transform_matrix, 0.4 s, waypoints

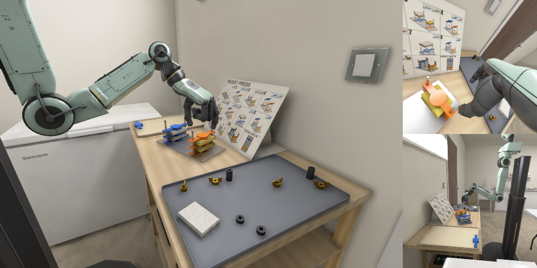R 522 0 153, 9 8 -99, 66 -75 0, 48, tips 19 10 149, 19 101 150, 8 53 89, -13 49 79. Base. Camera 247 -593 373, 39 84 -37, 91 -42 -2
matrix: 0.749 0.657 0.086 0.522 0.653 -0.754 0.078 0.000 0.116 -0.002 -0.993 0.153; gripper: 0.048; thumb: 0.019 0.010 0.149; index: 0.019 0.101 0.150; middle: 0.008 0.053 0.089; ring: -0.013 0.049 0.079
base: 0.000 0.000 0.000

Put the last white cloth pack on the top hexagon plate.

matrix: 0.363 0.932 0.009 0.462 0.932 -0.363 0.021 -0.117 0.023 0.001 -1.000 0.131; gripper: 0.047; thumb: 0.019 0.011 0.149; index: 0.019 0.102 0.150
